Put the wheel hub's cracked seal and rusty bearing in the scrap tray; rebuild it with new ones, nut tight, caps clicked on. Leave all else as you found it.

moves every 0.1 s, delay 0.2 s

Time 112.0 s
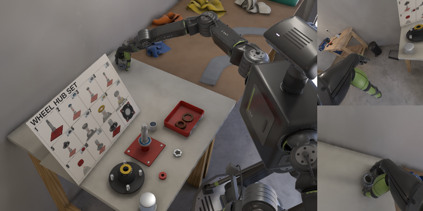C546 R453742559477595479431500572038t515510624i515583626m507543574r491540566l479539559e555677549 L522689321500600500599500514096t515512623i521394624m504394625r487393622l472396602e595688291

Rt500515498i500486498m500500497r500500497l501500497
Rt500513498i501487498m500500497r500500497l501501498
Rt500514498m500500497r500500497l501501498
Ri502486497m500500497r500500497l500500498
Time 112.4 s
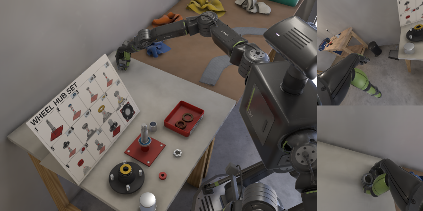C546 R453742559477595479431500572025t515519624i515574625m507543570r490540561l479540555e555677549 L522689321500600500599500514096t515512623i521394624m504394625r487393622l472396602e595688291

Ri501486497m500500497l500500498
R501499500t500514497m500500497r500501497l500500498
R501494500
R501487499m500501498l500501499
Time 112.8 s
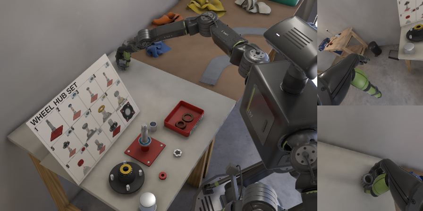C546 R453742559477595479431500572025t516519624i515574625m507543566r491540559l479540553e555677549 L522689321500600500599500514096t515512623i521394624m504394625r487393622l472396602e595688291

R503480493500499500500
R508477484m500501498r499501499l500501499
R515479471501498500500
R520481459501497500500
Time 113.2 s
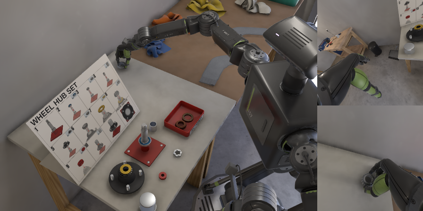C546 R454737558478595478430500572025t515519624i515574625m507544564r491541557l479541552e558676551 L522689321500600500599500514096t515512623i521394624m504394625r487393622l472396602e595688291

R523483454500496500500t502514498r500502499
R523485452500496500500
R523486452500496500500
R523486452500495500500
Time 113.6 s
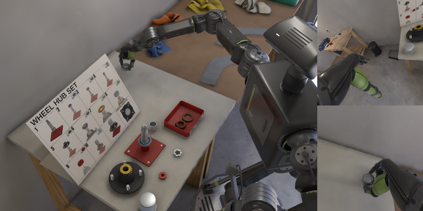C546 R462730540479595478427499568025t515519624i515573625m507545563r490542556l478541551e565676553 L522689321500600500599500514096t515512623i521394624m504394625r487393622l472396602e595688291

R522486452499495500500t501515497i502486497
R521486451499496499500
R519486450500496499500
R517485450500496500500e484492494 Le499500500
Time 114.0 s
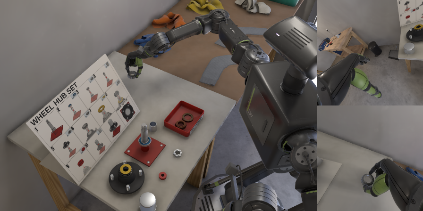C546 R471724519480595476423499564024t516520624i515573625m507545563r490543556l478541551e566676554 L522689321500600500599500514096t515512623i521394624m504394625r487393622l472396602e595688291

R516486449500496500500
R515485449500495499500
R513486449500495499500
R511486449500496500500
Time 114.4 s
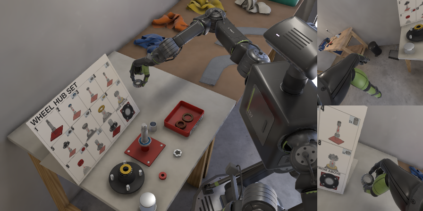C546 R478718496481595476419499559024t516520624i515573625m507545563r490543556l478541551e558672550 L522689321500600500599500514096t515512623i521394624m504394625r487393622l472396602e595688291

R509486448500496500500e465482478
R508486448500496500500
R506486448500496500500
R505486449500496499500
